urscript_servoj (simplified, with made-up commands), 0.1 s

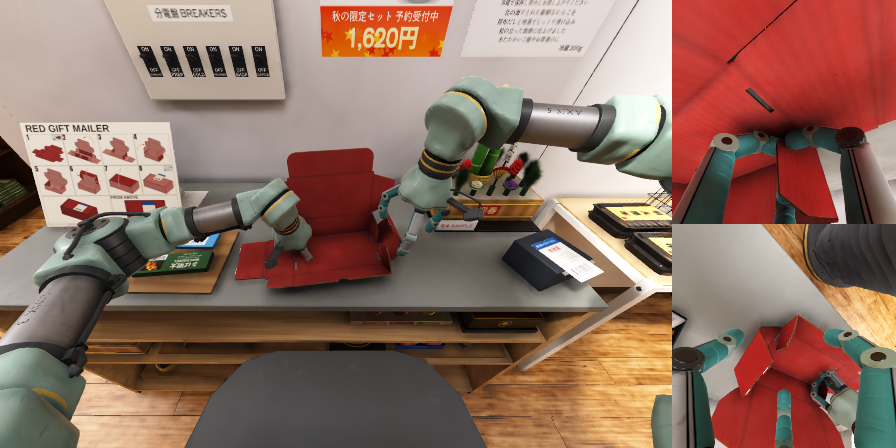R joints 111 39 -98 110 -105 98 117, 469 -148 156, 8 11 -99, -22 97 9, 100, tips 0 -58 146, 50 29 146, -50 29 146. L joints 77 30 -81 105 -150 102 136, 551 98 3, 34 -8 -94, -5 99 -10, 3, tips 0 11 130, 1 -8 131, -10 -3 133. Torso joints 255. Base. Head 0 42. Camera 108 0 498, 74 0 -67, 0 -100 0
right: servoj([1.9382, 0.6869, -1.7124, 1.9219, -1.8351, 1.7144, 2.0496])
right: rq_move(76)
right: set_thumb([0.000, -0.058, 0.146])
right: set_index([0.050, 0.029, 0.146])
right: set_middle([-0.050, 0.029, 0.146])
left: servoj([1.3370, 0.5279, -1.4195, 1.8408, -2.6221, 1.7813, 2.3716])
left: rq_move(249)
left: set_thumb([0.000, 0.011, 0.130])
left: set_index([0.001, -0.008, 0.131])
left: set_middle([-0.010, -0.003, 0.133])
set_torso([0.255])
set_base([0.000, 0.000, 0.0000])
set_head([-0.0015, 0.7315])

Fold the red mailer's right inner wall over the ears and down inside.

right: servoj([1.9470, 0.7200, -1.7066, 2.0058, -1.8994, 1.7323, 2.3221])
right: rq_move(75)
right: set_index([0.051, 0.029, 0.146])
left: servoj([1.3173, 0.5248, -1.4257, 1.8340, -2.6272, 1.7653, 2.3725])
left: rq_move(255)
left: set_thumb([0.000, 0.005, 0.129])
left: set_index([-0.001, 0.000, 0.126])
left: set_middle([0.000, 0.000, 0.126])
set_base([0.000, 0.000, 0.0004])
